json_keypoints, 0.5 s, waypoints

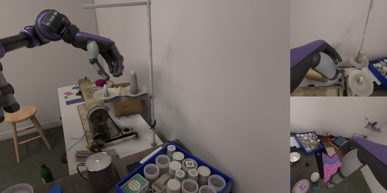R 660 59 542, 0 0 -100, 100 0 0, 168, tips 26 -19 216, 37 182 218, 7 183 219, -22 184 213, -49 181 180. L 601 672 360, 44 -19 -88, -47 -88 -4, 42, tips 26 -47 218, 37 -116 219, 7 -116 220, -22 -117 213, -48 -121 191. Camera 1106 -138 699, -35 82 -45, 93 36 -5
{"right": {"points": [660.0, 59.0, 662.1, 565.7, 58.7, 542.3, 753.7, 58.8, 541.8], "thumb": [26.2, -18.5, 216.2], "index": [36.9, 182.3, 218.3], "middle": [6.9, 183.1, 219.3], "ring": [-21.9, 183.8, 212.8], "little": [-49.1, 180.7, 180.0]}, "left": {"points": [548.3, 695.7, 465.3, 586.2, 644.9, 358.7, 615.8, 699.8, 361.4], "thumb": [26.4, -47.3, 217.8], "index": [37.1, -115.7, 219.3], "middle": [7.1, -115.9, 219.7], "ring": [-21.5, -117.1, 212.7], "little": [-48.1, -120.6, 190.9]}}

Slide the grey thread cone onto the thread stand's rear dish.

{"right": {"points": [660.4, 58.8, 662.8, 566.4, 58.7, 542.8, 754.4, 58.7, 542.8]}, "left": {"points": [540.9, 699.0, 467.7, 576.9, 647.9, 360.7, 606.7, 702.7, 362.7], "thumb": [26.6, -47.1, 217.8], "index": [37.1, -115.8, 219.3], "little": [-48.1, -120.8, 191.0]}}
